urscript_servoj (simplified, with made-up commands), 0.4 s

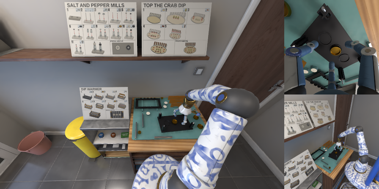R joints 45 34 29 104 -22 47 -120, 486 -181 100, 1 -1 -100, -41 91 -1, 79, tips 0 -48 147, 41 24 146, -41 24 146. Torso joints 582. Base. Camera 24 150 755, 76 -1 -65, -2 -100 0
servoj([0.7921, 0.5954, 0.5092, 1.8083, -0.3850, 0.8263, -2.0868])
rq_move(113)
set_thumb([0.000, -0.048, 0.147])
set_index([0.041, 0.024, 0.146])
set_middle([-0.041, 0.024, 0.146])
set_torso([0.582])
set_base([0.000, 0.000, 0.0000])

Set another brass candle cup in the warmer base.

servoj([0.9435, 0.6420, 0.4912, 1.6468, -0.3635, 0.9470, -2.2729])
rq_move(112)
set_index([0.042, 0.024, 0.146])
set_middle([-0.040, 0.023, 0.146])
set_base([0.000, 0.000, 0.0001])
